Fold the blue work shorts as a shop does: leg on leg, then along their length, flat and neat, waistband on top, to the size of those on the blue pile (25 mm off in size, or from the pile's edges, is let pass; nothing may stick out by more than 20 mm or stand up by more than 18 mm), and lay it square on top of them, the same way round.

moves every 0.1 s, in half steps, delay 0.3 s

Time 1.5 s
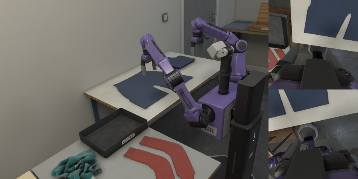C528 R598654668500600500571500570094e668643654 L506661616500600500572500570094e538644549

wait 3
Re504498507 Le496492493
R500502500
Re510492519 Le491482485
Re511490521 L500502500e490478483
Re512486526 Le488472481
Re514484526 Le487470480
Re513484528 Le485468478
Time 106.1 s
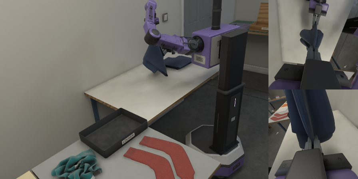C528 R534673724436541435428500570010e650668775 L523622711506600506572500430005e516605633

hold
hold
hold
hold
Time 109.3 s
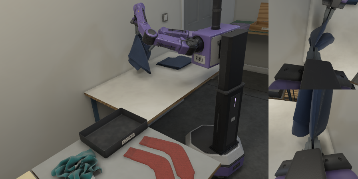C528 R509669759431560458432467565010e629648767 L488624738483594529568532434005e512609648

R510506525519512488500 L493536504
R521508524519512484500e511490513 L500544500
R527510525519514482500e513492516 L504550499
R530512526521514481500 L505556497
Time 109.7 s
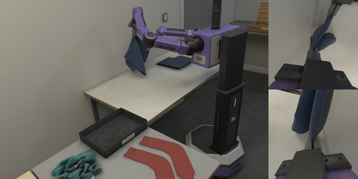C528 R505670765430564468434459563010e626643764 L482628741478591535565541436005e510613647

R534512527521514481500 L505558497
R537512526522512479500 L507560498
R535512524522512479500 L507560496
R534512521520512480500 L509558496
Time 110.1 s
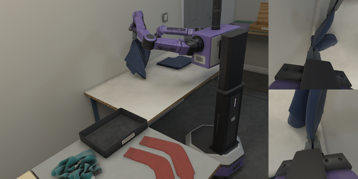C528 R509672770435574482435458563010e627642767 L482636741477591536565542437005e510617645

R533510517520514480500 L510556494
R534508513519514482500 L514554493
R535508509519512482500 L518552492
R536508503519510484500e508492508 L521550489
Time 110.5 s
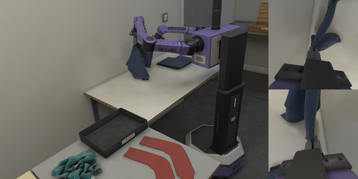C528 R514674774443582495435458563010e629639769 L483646741477590536565542437005e509620642

R535508499517510484500 L524550488e500524475
R534510494514508485500 L525550484
R534514490510508486500 L525554482
R534520482507504489500 L527554476498500500500
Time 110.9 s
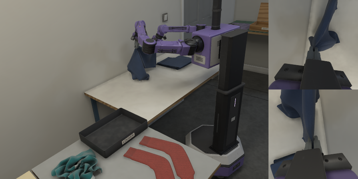C528 R519675775450586506435458563010e630636771 L484654740477590536565542437005e509622639

R535526476503504488500 L530556473497500497500
R539532471501502488500 L535556468495500495500
R541540467497502487500 L538556464493500494500
R542546463495502486500 L539558460492500492500
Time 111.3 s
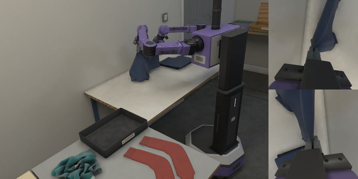C528 R525678774458589515434458563010e631635772 L489663737477590536565542437005e510626635

R545550462495502486500e514522510 L542558459490500491500
R545552460493502488500e515522512 L542558457490500489500
R545554460493502488500e512524509 L544556458488500489500
R545554460493502488500e514520510 L544556458488500489500
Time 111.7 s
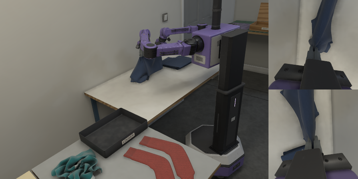C528 R531683769464592516433463564010e634636774 L494672732479592533566538435005e510628630

R542550459493502488500e507518504 L542552459488500491500
R541550463493502488500 L539554460490500491500
R540546465493502488500 L539552462490500491500
R538544466493502488500 L536550464492500492500
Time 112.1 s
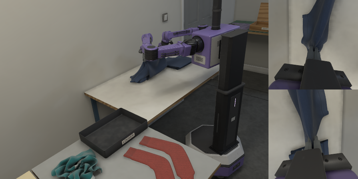C528 R538692763470595513431469566010e636639775 L501681725485595528568530434005e512630626

R536542466495502488500 L536550466490500491500
R535540468495500488500 L533546467492500492500
R533538469495500488500e506516501 L533546469490500491500
R532538471492500490500e506522501 L531544469492500492500
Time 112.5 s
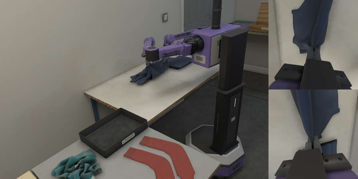C528 R544699757477597509430476568009e637642776 L507690719489597522570523432004e513631623

R532538471492500490500e502524499 L530542471492500492500
R532536473492500490500 L528540470492500492500
R530536473492500490500 L528540470490500491500
R529534474494500490500 L528538472492500492500
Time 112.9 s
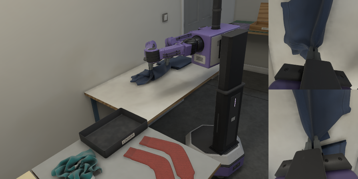C528 R549706752482598507429483569009e638644776 L512697714494598518570517431004e514633621

R527532474494500490500 L527536474492500492500
R527532476494500490500 L527534476492500492500
R525530475494500492500 L525532475492500492500
R524528477494500492500e502516499 L522532477492500492500
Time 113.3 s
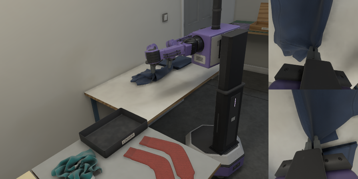C528 R553711748487599503429489569009e639647776 L516703710497599514571512431004e514634620

R522526479494500492500e504516499 L522530477493500494500
R521524481494500492500e501520496 L522526479493500494500
R519522482 L519524482495500495500
R514516487497500495500 L514516487495500495500
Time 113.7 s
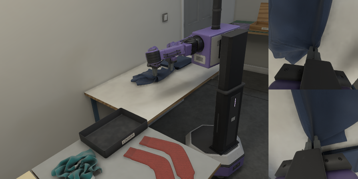C528 R558716744492600500428494569009e639649776 L520708706502600510571505430004e514635619

hold
R503504497
hold
hold
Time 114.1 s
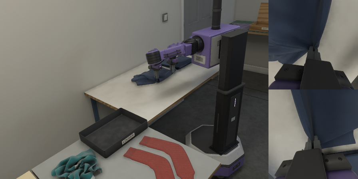C528 R561720741496600497428499569009e639651776 L523713703505600506572501430004e515635619

hold
L500500500
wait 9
B492500500
B477500500
B461500500
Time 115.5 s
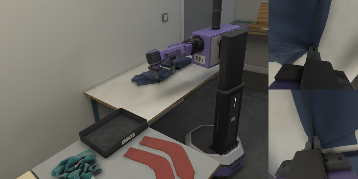C528 R561721741497600497428500569009e639651775 L524714703506600506572500430004e515635619

B450500499
B447500499
B453500499
B466500499
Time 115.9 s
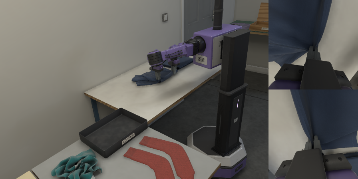C528 R565721735497600496428501569009e644651769 L527714697507600505572499430004e519635612

B482500499
hold
hold
hold
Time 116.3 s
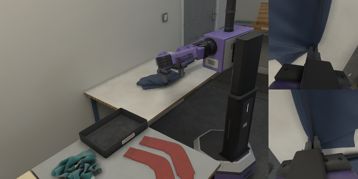C528 R577720718496600497428499569009e654651753 L539713679506600506572500430004e530635596

hold
hold
R500498498500500500540 L500500498500500500540 B500500500
R500500500500500500540 L500510500500500500540
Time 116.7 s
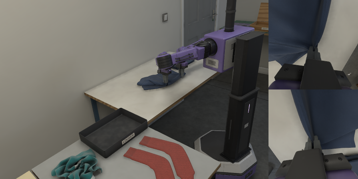C528 R577721718497600496428500570009e655651752 L539714680506600505571499430004e530635596

R500500502500500500538 L500518502500500500535
R500498500
R500492500 L500504500
R500474500 L500482498500500500497
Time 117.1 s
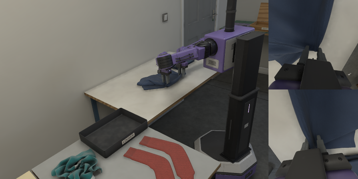C528 R578721717497600497428500570027e655651752 L540714679506600506571500430031e531635596

R500458500 L500464498
R502460500 L502464500
R502474500 L502476500
hold
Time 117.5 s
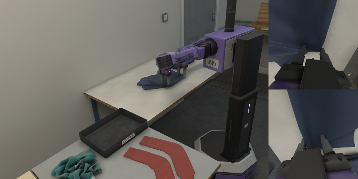C528 R577720718497600497428500570051e655651752 L540715679506600506571500430048e530636596

R500496500
L498500500500500500503
L500500500
hold
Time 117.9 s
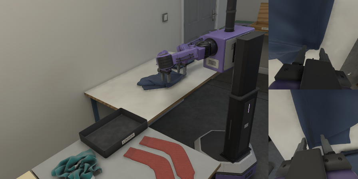C528 R578715718497600497428500570051e655647753 L540711679506600506571500430047e531635595

hold
hold
R500482500e503496503 L500486502
R500460500e503486505 L498472501
R501438502 L498458501
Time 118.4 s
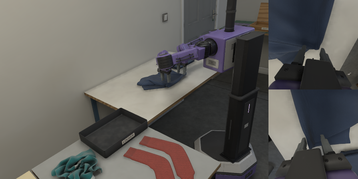C528 R578714718497600497428500570051e655647753 L540711679506600506571500430050e531635595

R505428503 L498450501
R507422506 L497444503
R509420506e506458510 L497440505
R510428509 L496440507
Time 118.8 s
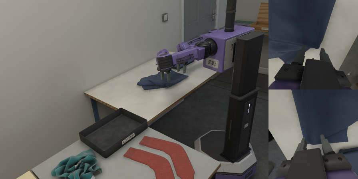C528 R578710718497600497428500570051e656645754 L539707680506600506571500430050e531635594

R512436511 L494442507
R515448514 L494448507
R518454517 L494452509
R523458522500502500500 L495458511
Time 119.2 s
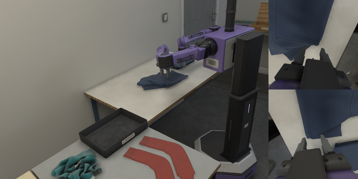C528 R579698719497600497428500570051e657638756 L539698680506600506571500430050e532633594

R528460528 L498462516
R536462536500504498500e538480522 L503464521498502500500e495492513
R543464540500504498500e545484524 L506464526498504501500e484492531
R550466548500504498500 L510466532
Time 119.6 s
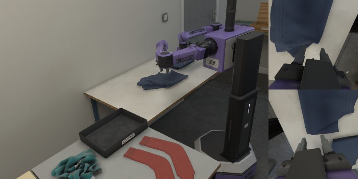C528 R581690721497600497428500570051e660633758 L538690681506600506571500430050e531632594

R555468551500506498500 L515466537498506501500
R562470557500506498500 L520468542500506502500
R567472563500508498500e572484525 L523470547500508502500
R571476568500508498500e582492525 L526474550499508504500
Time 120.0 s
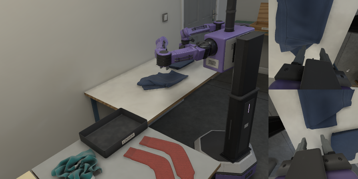C528 R586684726497600497430500571051e667630761 L538685684506600505571500429050e529631599

R575478571500508498500e585496522 L529476555497508503500
R578480576502508499500e589492517 L533478558497508503500
R581484577503510497500e592494513 L534480560499510504500
R581486577503510497500e591496509 L534482560499510504500
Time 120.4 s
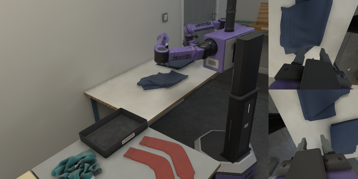C528 R596680735497600498432500573051e678627766 L541680691505600504568500427050e527628607

R583486577501510496500e592498505 L534484560499510504500
R581490577500510498500e589500500 L536488561498510501500
R581492577500508498500e588502496 L536492561498508501500
R576494573502508499500e578506493 L535494558500508502500
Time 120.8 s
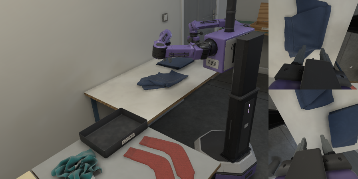C528 R610676748498600499436499577051e693627768 L547677701503600502564500423050e525624619

R573496568503508497500 L532496554499508504500
R567498563501508496500 L529496549499508504500
R560498555500508498500 L526498542500508502500
R541500540 L519498530
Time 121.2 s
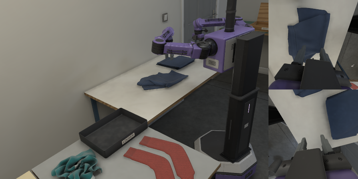C528 R622675761498600499440500580051e707627768 L552675711502600501560499420050e525621631

hold
hold
hold
hold
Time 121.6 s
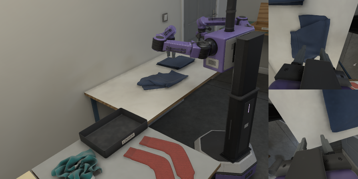C528 R632675770499600500444500583051e716628766 L556675718500600500557500418050e526619639

hold
L500500500
B500500503
B500500508
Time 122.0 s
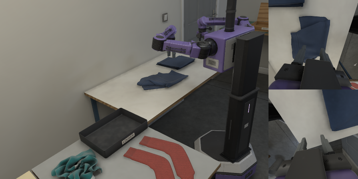C528 R633675771499600500444500583051e717628766 L557675719500600500556500417050e526619640

B500500515
B500500522
B500500528
B500500534
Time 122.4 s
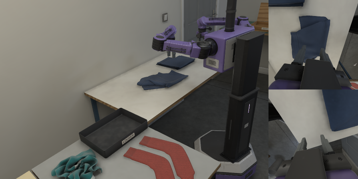C528 R632675771499600500443500582051e716628767 L556675718500600500557500418050e526619639

L499500498 B500500539
R498498500 B500500545
B500500550
B500500556
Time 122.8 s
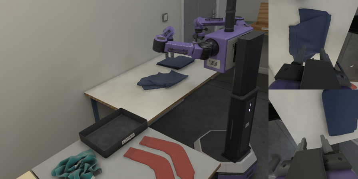C528 R623675768499600500437500578051e707628771 L551675710500600500563500422050e527619629

R499500498 B500500560
B500500565
B500500569
B500500574
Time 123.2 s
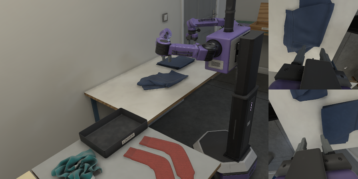C528 R606675762500600500427500568051e689628776 L543675695500600500573500432050e531619611

L500500498 B500500577
B500500580
B500500582
B500500585
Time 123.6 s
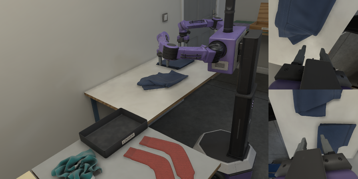C528 R587675752500600500416500555051e663628780 L537675675500600500584500445050e540619587

B500500587
B500500589
L500500498 B500500590
B500500591
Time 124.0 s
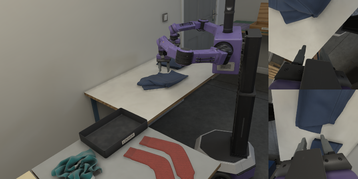C528 R563675730500600500405500531051e632628778 L534675642500600501595500469050e558619562

B500500591
B500500591
B500500590
B500500589
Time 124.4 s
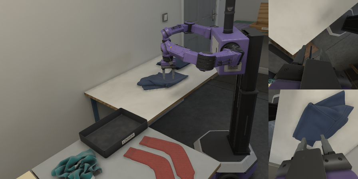C528 R544675703500600500400500506051e599628767 L539675611500600501600500494050e583619539

B500500587
B500500586
B500500583
B500500580
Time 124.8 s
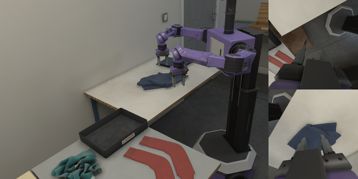C528 R534675673500600500402500481051e570628748 L552675582500600501598500520050e613619523

B500500576
B500500573
L500498502 B500500569
B500500565
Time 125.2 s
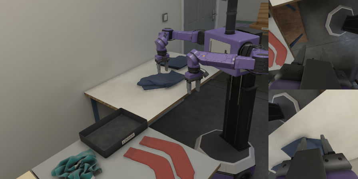C528 R531675643500600500409500458051e549628725 L571675559500600501591500542050e643619516

B500500560
B500500555
B500500550
B500500544
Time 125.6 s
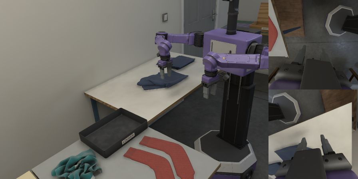C528 R535675618500600500420500440051e536628701 L590675543500600500580500560050e670619516

R500500502 B500500539
L498500501 B500500533
B500500527
B500500520
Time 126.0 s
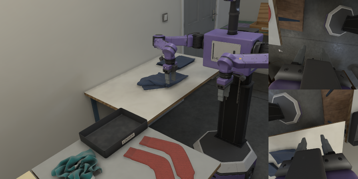C528 R540675600500600500429500429051e529628683 L606675535500600500571500571050e689619520

B500500514
R497500503 B500500508
B503500503
B513500500
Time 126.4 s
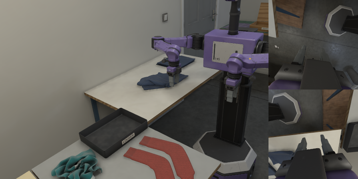C528 R544675591500600500435500424051e526628673 L614675531499600500565500576050e699619523

R498500500 L498500500 B529500499
B544500499
L492506490500500498500 B554500500
B559500500
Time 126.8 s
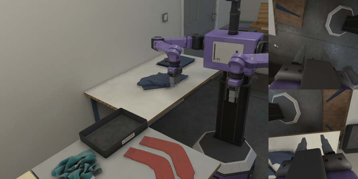C528 R544674589500600499436499423051e525628670 L616674530499600500564501577050e699619522

B560500500
B554500500
B543500500
R503498503 B528500500
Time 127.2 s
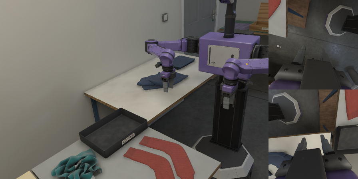C528 R530675572500600500436500423051e512628654 L602675513500600500564500577050e686619506

B513500499
R506496508500500502500 B503500496
R506494508 B500500491
B501500483
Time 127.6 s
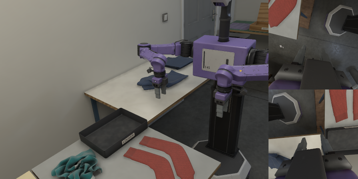C528 R518675557501600500436500423051e500628640 L590675498500600500564500577050e674618492

B503500476
L493504496 B504500469
R498502501 L496502501e496506499 B505500463
Le496508499 B505500456
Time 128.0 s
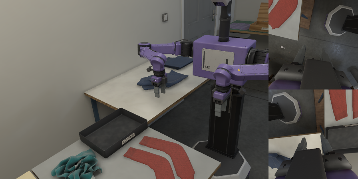C528 R518674560500600500435499424051e500627642 L588674500500600500565501576050e671618490

B506500450
L500498502 B506500444
B507499439
B508499434
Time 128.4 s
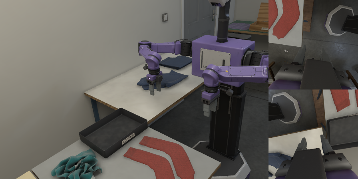C528 R511675570500600500427500431051e502627654 L574675503500600500573500569050e656619485

R500500502 B508499429
L500500502 B508499425
L500500502 B509499421
B510499419
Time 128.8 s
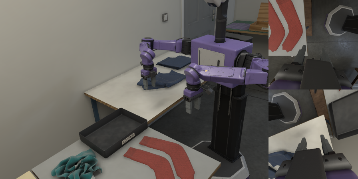C528 R503675590500600500416500445051e509628673 L554675512500600500583500555050e631619481

R500500502 B510499416
B510499414
B510499412
B511499411
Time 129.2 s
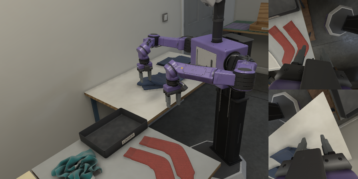C528 R498675613500600500407500462051e522628696 L533674527500600500593500538050e599619481

B511499411
B510499411
B510499412
B510499412
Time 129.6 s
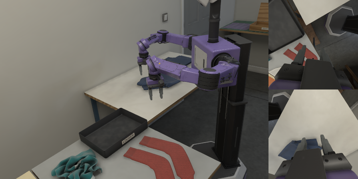C528 R499675647500600500401500489051e543628718 L509675555500600500599500511050e563619491

B510499414
B509499417
B509499420
B509499424
